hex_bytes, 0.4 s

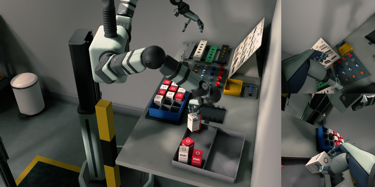R 216 931 1111, 0 100 0, -43 0 90, 23, tips 13 15 105, 12 63 105, 6 38 53, -9 35 48. L 264 731 1609, 0 100 0, -100 0 10, 81, tips 13 10 103, 18 -89 104, 3 -89 105, -11 -90 102. Base. Camera 1076, -2 58 81, 100 3 0

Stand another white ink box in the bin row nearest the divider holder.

7AFA3C5838108095E4E9980182C7F28037D87F98008067F180080C7F78068047FD800800800000800800800800800800800800800800800800800800800
